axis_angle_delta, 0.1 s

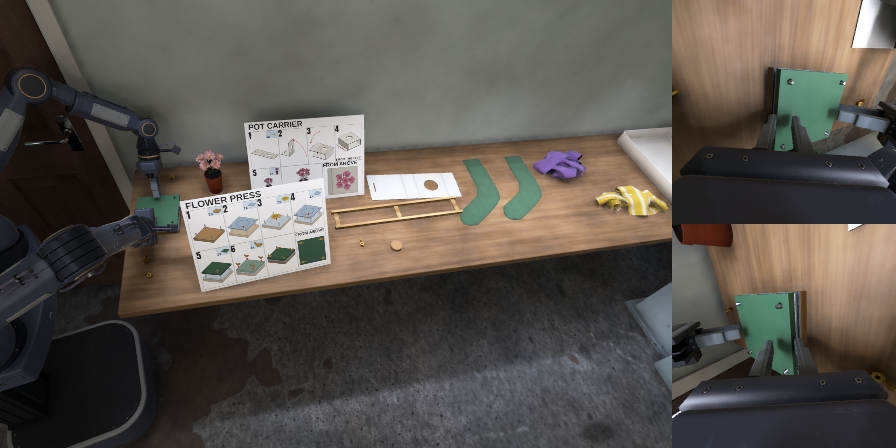R 467 171 57, 14 65 -75, -16 -73 -66, 30. L 497 304 61, -11 -47 -87, -18 -85 49, 21. Base. Camera 615 -766 1172, 30 53 -79, 92 -38 9

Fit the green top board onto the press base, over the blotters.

right position: -0.2 -1.1 1.0
left position: 0.1 0.4 1.4; rotation: 0.27 -0.67 -0.69 1.4; gripper: 4.0
base: 0.0 0.0 0.0
